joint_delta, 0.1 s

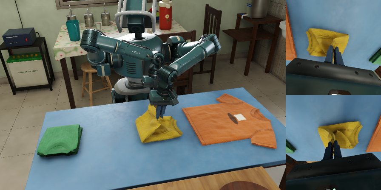R joints 129 7 -108 111 111 -77 94, 357 1 928, 24 -16 -96, 0 99 -16, 6. L joints 117 13 -112 80 -53 75 57, 480 3 927, -7 -15 -99, 0 -99 15, 6. Torso joints 266. Base. Camera 1347 -218 1578, -84 15 -52, 19 98 -4

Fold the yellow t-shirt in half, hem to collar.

R488464496471500493503499 L491530497524493482491498 B500500500
